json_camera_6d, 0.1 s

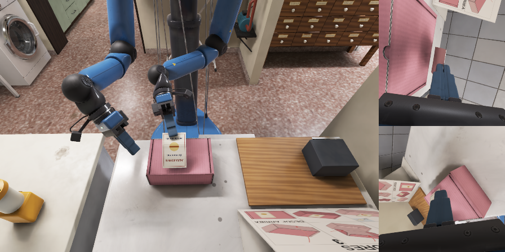R -167 70 599, 56 76 33, -61 10 79, 0. L -54 24 651, 26 92 -29, 0 -30 -95, 0. Base. Camera 673, -1 -63 -77
{"right": {"position": [-0.167, 0.070, 0.599], "rotation": [-0.563, 0.644, -0.517, -0.606, 0.103, 0.789], "gripper": 0.000}, "left": {"position": [-0.054, 0.024, 0.651], "rotation": [0.966, -0.247, 0.079, 0.001, -0.300, -0.954], "gripper": 0.000}, "base": [0.000, 0.000, 0.000]}

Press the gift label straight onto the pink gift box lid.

{"right": {"position": [-0.140, 0.079, 0.607], "rotation": [-0.563, 0.645, -0.517, -0.606, 0.103, 0.789], "gripper": 0.000}, "left": {"position": [-0.053, 0.033, 0.660], "rotation": [0.966, -0.247, 0.078, 0.001, -0.300, -0.954], "gripper": 0.000}, "base": [0.000, 0.000, 0.000]}
